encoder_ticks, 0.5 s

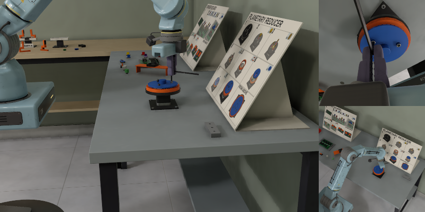R joints 2 40 -17 92 -1 59 -1, 602 -121 107, 1 0 -100, -62 -78 -1, 3. Torso joints 416. Camera 469 -1267 349, 8 95 -29, 100 -9 -2
2067,2499,1856,3095,2032,2714,2036,3,416

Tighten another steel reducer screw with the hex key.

1937,2544,1640,3097,2196,2764,2613,0,416
